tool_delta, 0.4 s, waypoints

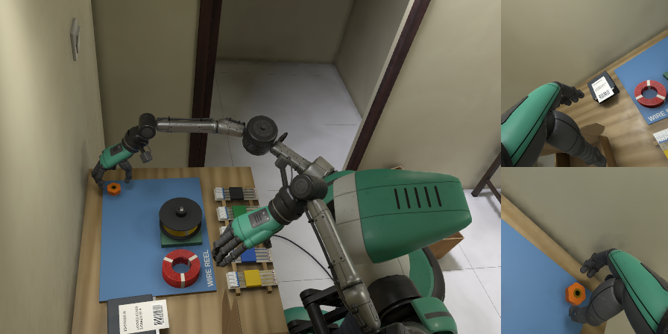R -261 1081 988, 1 100 0, -95 1 -31, 58, tips 15 11 124, 23 84 126, 6 83 125, -10 40 66, -22 39 59. L 106 836 604, 0 100 0, 96 0 28, 96, tips 15 12 123, 21 -106 124, 4 -106 125, -13 -107 122, -28 -104 102. Base. Camera 1154, 10 69 71, 99 -15 0

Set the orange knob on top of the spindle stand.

R494508505499500500501t500499500i500500500m500500500r500500500l500500500 L500500500 B500500500
